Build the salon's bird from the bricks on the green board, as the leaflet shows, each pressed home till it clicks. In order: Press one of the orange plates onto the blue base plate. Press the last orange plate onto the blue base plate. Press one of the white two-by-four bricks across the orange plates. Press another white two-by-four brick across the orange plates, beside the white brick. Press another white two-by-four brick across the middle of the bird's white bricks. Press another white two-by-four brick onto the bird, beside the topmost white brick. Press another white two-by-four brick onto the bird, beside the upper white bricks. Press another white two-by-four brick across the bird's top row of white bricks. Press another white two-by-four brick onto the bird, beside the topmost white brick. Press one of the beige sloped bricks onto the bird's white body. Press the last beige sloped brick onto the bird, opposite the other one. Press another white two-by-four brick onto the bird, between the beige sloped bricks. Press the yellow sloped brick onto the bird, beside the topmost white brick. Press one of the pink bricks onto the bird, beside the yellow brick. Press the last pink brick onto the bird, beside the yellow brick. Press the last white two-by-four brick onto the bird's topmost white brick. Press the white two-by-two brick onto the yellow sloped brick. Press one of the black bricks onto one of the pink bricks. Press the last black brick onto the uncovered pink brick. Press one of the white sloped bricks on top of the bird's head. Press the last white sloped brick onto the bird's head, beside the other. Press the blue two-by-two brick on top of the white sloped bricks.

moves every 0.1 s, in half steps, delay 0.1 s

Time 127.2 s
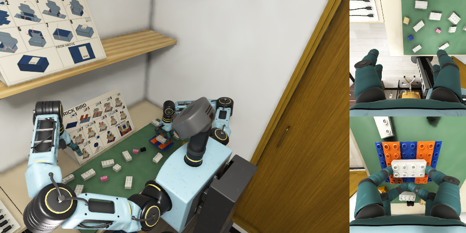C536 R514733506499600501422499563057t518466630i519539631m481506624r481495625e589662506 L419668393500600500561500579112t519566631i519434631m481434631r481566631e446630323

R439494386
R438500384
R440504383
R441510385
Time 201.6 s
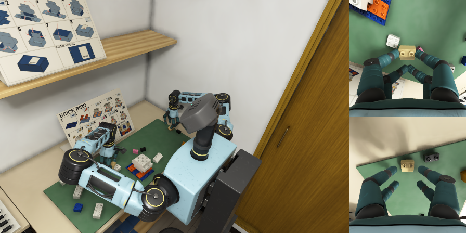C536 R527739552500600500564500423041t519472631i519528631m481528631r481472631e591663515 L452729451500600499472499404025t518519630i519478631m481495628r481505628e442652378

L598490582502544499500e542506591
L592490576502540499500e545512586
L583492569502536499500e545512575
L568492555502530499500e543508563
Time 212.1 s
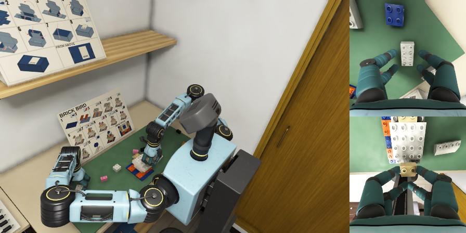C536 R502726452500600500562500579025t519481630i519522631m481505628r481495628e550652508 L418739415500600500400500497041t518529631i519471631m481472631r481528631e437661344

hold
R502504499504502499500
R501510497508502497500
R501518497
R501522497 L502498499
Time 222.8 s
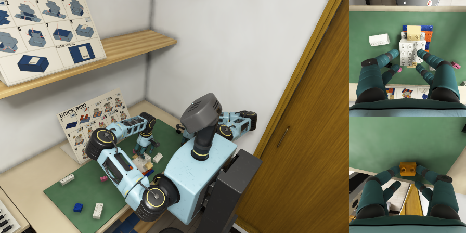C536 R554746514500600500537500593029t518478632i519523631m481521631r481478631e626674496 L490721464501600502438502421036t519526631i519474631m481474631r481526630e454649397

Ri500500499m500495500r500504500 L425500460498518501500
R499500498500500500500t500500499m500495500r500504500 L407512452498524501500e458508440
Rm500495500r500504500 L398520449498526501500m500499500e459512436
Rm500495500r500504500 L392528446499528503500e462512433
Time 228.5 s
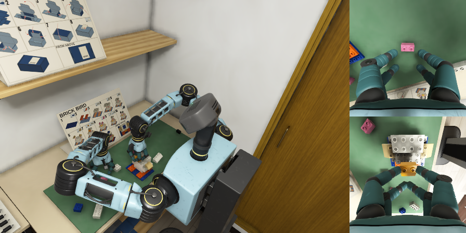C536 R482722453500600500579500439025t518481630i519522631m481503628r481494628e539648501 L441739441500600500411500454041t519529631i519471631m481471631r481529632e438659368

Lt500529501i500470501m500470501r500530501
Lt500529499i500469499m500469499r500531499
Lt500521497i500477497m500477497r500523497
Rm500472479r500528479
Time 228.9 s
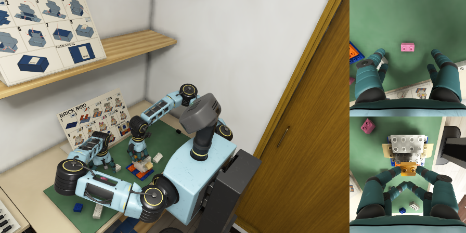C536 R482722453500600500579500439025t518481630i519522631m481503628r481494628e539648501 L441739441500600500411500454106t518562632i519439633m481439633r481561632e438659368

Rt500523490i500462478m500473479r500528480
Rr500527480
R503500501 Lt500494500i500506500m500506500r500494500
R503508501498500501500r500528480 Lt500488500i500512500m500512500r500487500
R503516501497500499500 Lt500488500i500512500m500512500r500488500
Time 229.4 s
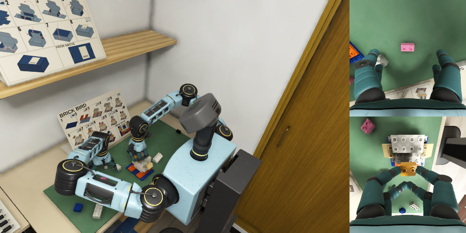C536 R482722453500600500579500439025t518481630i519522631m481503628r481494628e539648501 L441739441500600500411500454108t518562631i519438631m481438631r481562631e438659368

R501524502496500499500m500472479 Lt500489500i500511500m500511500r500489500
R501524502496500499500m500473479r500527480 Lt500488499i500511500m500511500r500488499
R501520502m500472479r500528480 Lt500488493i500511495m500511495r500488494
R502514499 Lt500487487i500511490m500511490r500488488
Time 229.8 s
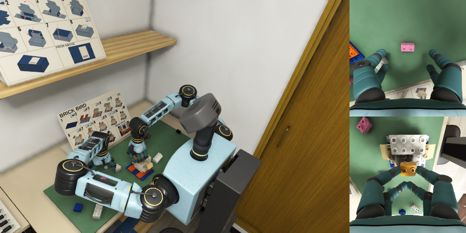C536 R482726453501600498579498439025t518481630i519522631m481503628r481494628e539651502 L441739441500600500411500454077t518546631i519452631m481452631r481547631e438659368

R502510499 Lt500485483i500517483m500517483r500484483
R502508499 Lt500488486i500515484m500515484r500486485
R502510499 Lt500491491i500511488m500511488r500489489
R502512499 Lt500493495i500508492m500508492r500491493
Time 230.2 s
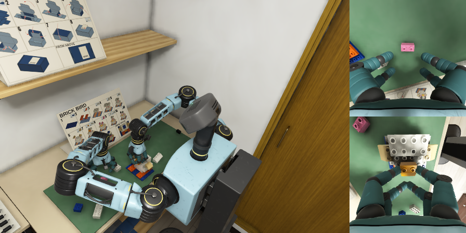C536 R482728453501600497579498439025t518481630i519522631m481503628r481494628e539652502 L441739441500600500411500454041t519528612i519470615m481470615r481529614e438659368

R502514499 Lt500497498i500506496m500506496r500497497
R502516499 Lt500497499i500502498m500502498r500498498
R502516499 Lt500499500i500499500m500499500r500499499
R502518499t500524489i500463481r500529480 Lt500496499i500502499m500502499r500494498
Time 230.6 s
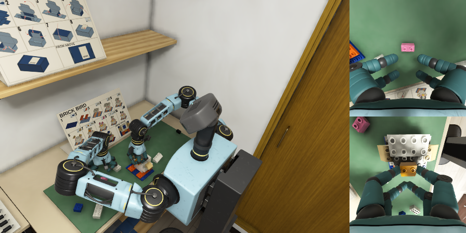C536 R482728453501600498579498439025t518481630i519522630m481503628r481494628e538652502 L441738441500600500411500454030t519523609i519476610m481476610r481524609e438659368

Lt500499500i500501499m500501499r500499500
Lt500498499i500505498m500505498r500497499
R502512499 Lt500501500i500501500m500501500r500501500
R502508499
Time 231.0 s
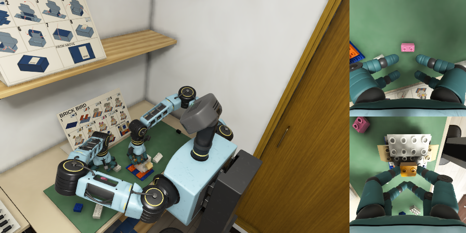C536 R482728453501600498579498439025t518481629i519522630m481503628r481494628e538652501 L441739441500600500411500454026t519521608i519479608m481479608r481521608e438659368

Lr500501501
hold
hold
R504502499
R504496499 L500500500
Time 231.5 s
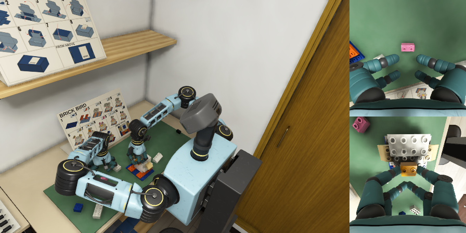C536 R482728453501600498579498439025t518481629i519522630m481503628r481494628e538652502 L441739441500600500411500454027t519522609i519478609m481478609r481522609e438659368

R502494499496500501500
R502496499
R504500499496500501500
R503506497
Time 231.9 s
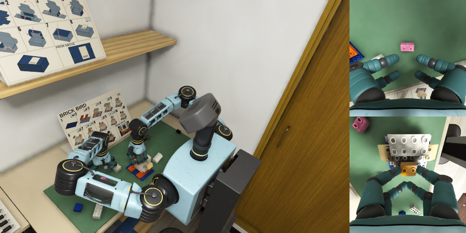C536 R482728453501600497579497439025t518482629i519523630m481503628r481494628e539652502 L441739441500600500411500454027t519522609i519478609m481478609r481522609e438659368

R502508499
R502508499
hold
hold
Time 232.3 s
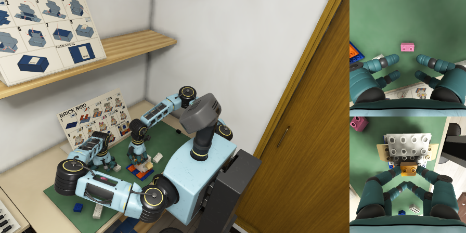C536 R482728453501600496579497439025t518482629i519522630m481503628r481494628e539653502 L441739441500600500411500454027t519522609i519478609m481478609r481522609e438659368

hold
hold
R502506499
R502510499498500501500
R502512499
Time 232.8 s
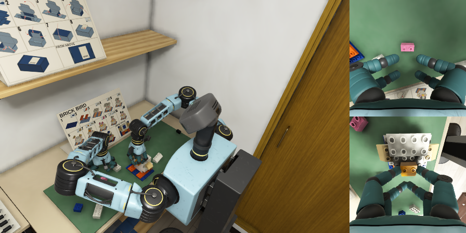C536 R482729453501600496579497439025t518482629i519522630m481503628r481494628e539653502 L441739441500600500411500454027t519522609i519478609m481478609r481522609e438659368

R503512501
R502512499
hold
R502508499
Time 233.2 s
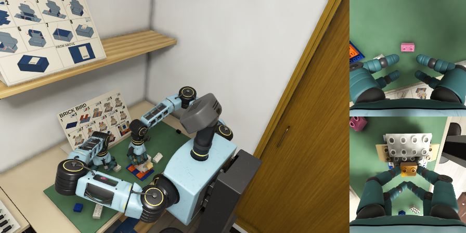C536 R482729453501600496579497439025t518482629i519522630m481503628r481494628e539653502 L441739441500600500411500454027t519522609i519478609m481478609r481522609e438659368

R502504499
hold
R502504499
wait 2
R502500499t500512496i500479493m500484491r500516492 L502508499
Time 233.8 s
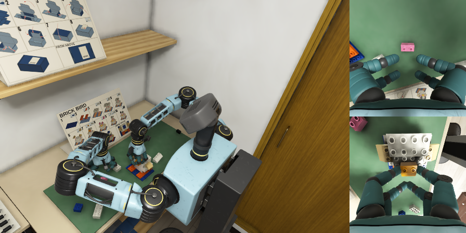C536 R482729453501600495579497439025t518482629i519523630m481503628r481494628e539653502 L441739441500600500411500454027t519522609i519478609m481478609r481522609e438659368

R502498499t500501500i500501500m500499500r500499500 L502520499
R502496499t500498500i500502500m500502500r500498500 L503536501
R502494499t500496500i500504500m500504500r500496500 L501544502
R504484499t500491501i500507500m500515501r500487501 L502540499
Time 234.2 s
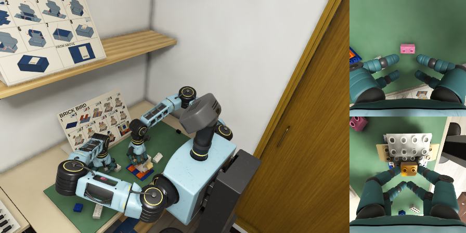C536 R482728453501600495579496439031t518479630i519526631m481506629r481490629e539653503 L441744441500600500411500454027t519522609i519478609m481478609r481522609e438662369

R504474499t500490501i500508500m500519502r500485501 L504530499t500494500i500506500m500506500r500494500
R503466501t500496501i500503500m500517502r500486501 L502516499t500496500i500503499m500503499r500497499
R503460508500498500500i500497500m500511501 L502508499t500498499i500504498m500504498r500496498
R507462527500492500500 Lt500495500i500505500m500505500r500495500
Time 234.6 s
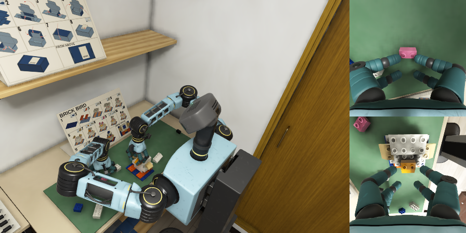C536 R482723454500600495579497439043t518472631i519531631m481524631r481475630e540651503 L441748441500600500411500454020t519518608i519482608m481482608r481518609e438664370

R515472550502482499500m500503500r500498501 Li500504501m500504501
R523484579502472499500r500498501 Lt500496501i500504501m500504501r500496501
R529496602503464501500 Lt500500501i500500501m500504500r500496500
R533506620503460501500 Lt500499499i500502499m500501499r500499499
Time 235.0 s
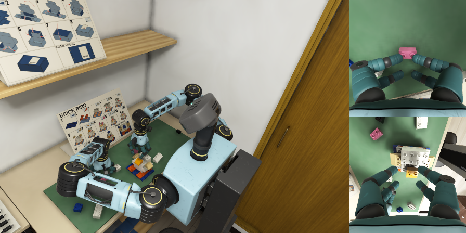C536 R485720466501600496587497451040t518472631i519528631m481527631r481473631e549651508 L441748441500600500411500454014t519515610i519484610m481487609r481513609e438664370

R534514628504456501500e572514532 Lt500498498i500503497m500501498r500499498
R534522628504456501500 Lt500497498i500504497m500502498r500498498
R533528626505456502500 Li500504498m500502499
R532532616505460502500
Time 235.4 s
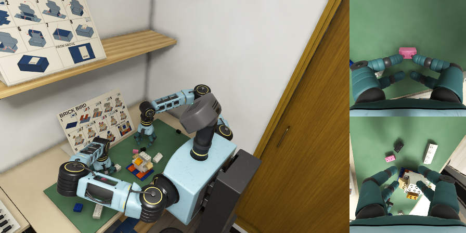C536 R491723488501600497597499476040t518472631i519528631m481527631r481472631e562654513 L441748441500600500411500454014t519515609i519484609m481488607r481511607e438664370

R530532604504464501500
R523530585504470501500 L501490497
R519530566504476501500 L502480499
R512526540503484501500 L504468501e502478499
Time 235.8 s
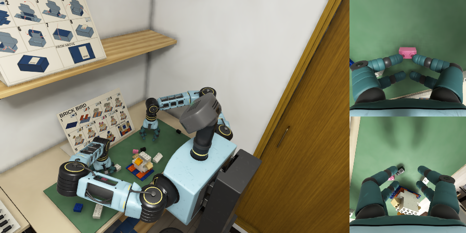C536 R495729505500600499600500495040t518472631i519528631m481527631r481472631e569658515 L441747441500600500411500454014t519515609i519484609m481489607r481511607e438663370

R508520523 L512458504500498500500
L529450517500490500500
R503504501 L551446531500484500500
L573446547500476500500
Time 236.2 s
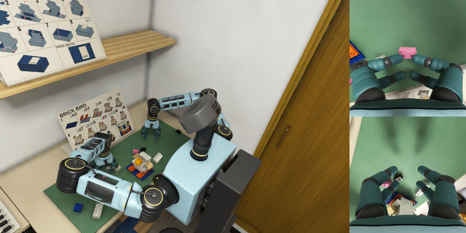C536 R496731508500600500600500499040t518472631i519528631m481527631r481472631e571659515 L445739444500600500414500450014t519515609i519484609m481489607r481511607e439659372

L587446556500470500500
L598448561500468500500e531472572
L600452563500466500500
L592458559500468500500
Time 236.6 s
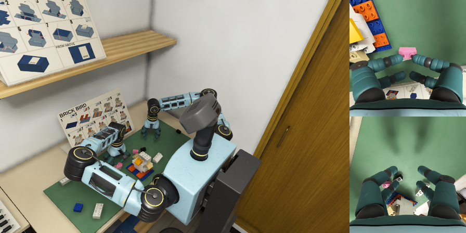C536 R496731508500600500600500498040t518472631i519528631m481527631r481472631e571659515 L461730455499600500425499434014t519515609i519484609m481489607r481511607e444654383

L584464553501472497500
L570472543501478497500
L556478533502482499500
L538486523502486499500
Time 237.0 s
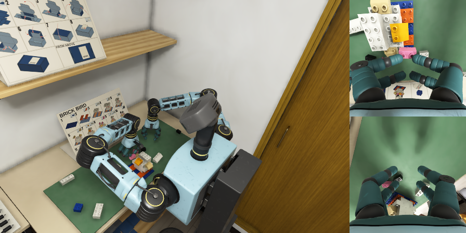C536 R496731508500600500600500498040t518472631i519528631m481527631r481472631e570659515 L474724463500600500436499424014t519515609i519484609m481489607r481511607e450652393

L524490513
L512494504
hold
hold
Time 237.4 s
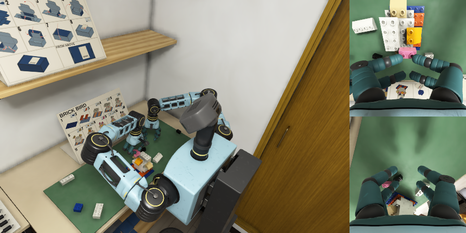C536 R496731508500600500600500498040t518472631i519528631m481527631r481472631e570659515 L478723465500600500438500421014t519515609i519484609m481489607r481511607e452652395

hold
hold
hold
R499498496 L499500496
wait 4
Rt500498501i500502501m500502501r500498501
Rt500489503i500511503m500512503r500489503
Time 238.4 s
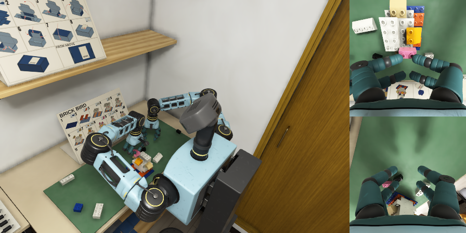C536 R496731508500600500600500498041t518472631i519528631m481527631r481472632e570659515 L477723465500600500438500421014t519515609i519484609m481489607r481511607e451652395

Rt500477503i500525503m500525503r500475503
Rt500469500i500532500m500532500r500468500
Rt500476498i500528497m500528497r500472497
Rt500484497
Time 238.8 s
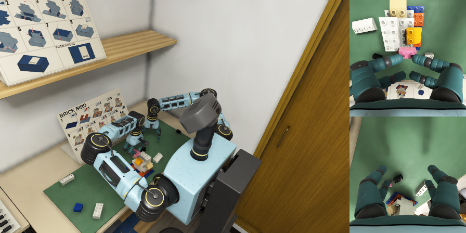C536 R496731508500600500600500498101t518441633i519558633m481558633r481442634e570659515 L477723465500600500438500421014t519515609i519484609m481489607r481511607e451652395

Rt500493498
hold
hold
Rt500512500i500488500m500488500r500511500 L501500496502498499500
L500504494
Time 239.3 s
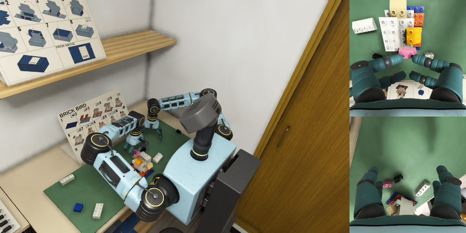C536 R496731508500600500600500498110t518437632i519563631m481563631r481437632e570659515 L477723465500600500438500421014t519515609i519484609m481489607r481511607e451652395

Rt500510500i500489500m500489500r500510500 L498512494e497504497
Rt500510499i500489499m500490499r500509499 L501520496e501504502
Rt500510499i500489498m500489498r500510499 L504520499
Rt500511494i500489493m500489493r500510497 L508518499
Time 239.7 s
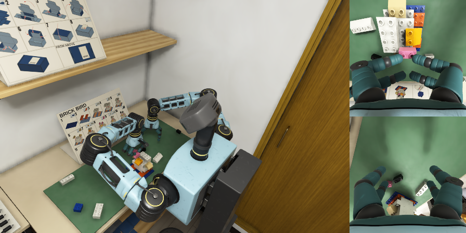C536 R496731508500600500600500498079t518453631i519548631m481548631r481450631e570659515 L477726465500600501439501421014t519515609i519484609m481489607r481511607e451653395

Rt500513486i500485486m500486486r500511490 L506514500
Rt500516483i500484483m500484483r500515484 L504512499t500498500i500505497
Rt500512486i500487486m500487486r500515484 L501508497502500499500
Rt500509491i500491490m500491490r500512487 L501508496
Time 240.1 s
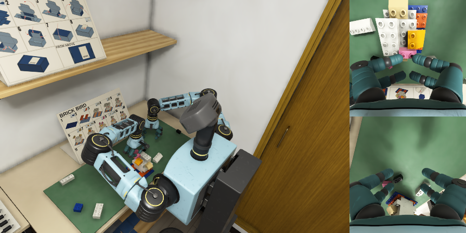C536 R496731508500600500600500498043t519471614i519530615m481530615r481467618e570659515 L478729465501600501439501421014t519515610i519485609m481489607r481511607e452654395

Rt500507495i500492494m500492494r500509491 L501510496
Rt500502498i500498498m500498498r500507495 L501512496
Rt500503499i500498499m500497499r500502498 L499512498
Rt500501499i500499499m500500499r500499500 L499512498
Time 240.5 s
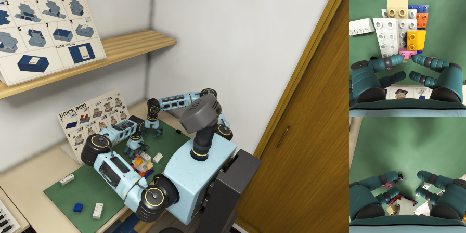C536 R496731508500600500600500498032t518476609i519524610m481524610r481476610e570659515 L478730465501600501439502421014t519515610i519485609m481489607r481511607e451655395

Rt500503499i500495498m500497498r500501499 L501512497
Rt500501500i500498499m500498499
L501510496
hold
Rr500501500 L501506497
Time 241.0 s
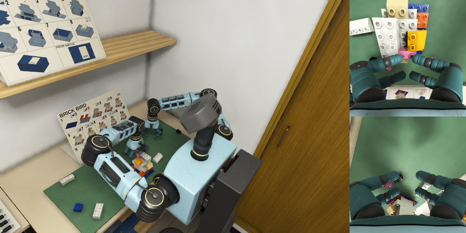C536 R496731508500600500600500498027t519478609i519521609m481522609r481478609e570659515 L478731465501600501439502421014t519514609i519484609m481489607r481511607e451655396

L501502497
L501500497
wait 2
L501500496t500499500i500503499
L501498496t500500499i500500499
Lt500502500i500498500m500498500r500502500
R501498496 Lt500505500i500495500m500495500r500505500
R497502491 L499490498t500505500i500495500m500492501r500508501
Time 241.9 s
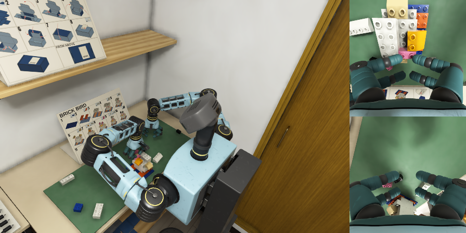C536 R496731508500600500600500498027t519478609i519521609m481522609r481478609e570659515 L478730465501600501439502421018t519517609i519482609m481487607r481513607e451655395

R490506482 L499482496500498500500t500504500i500497500r500507501
R477516470e466496495 L495476487500496500500i500499500m500495501r500505501
R463522456e451500492 L489476474500494500500m500497501r500503501
R450532441 L479482450500488500500m500498501
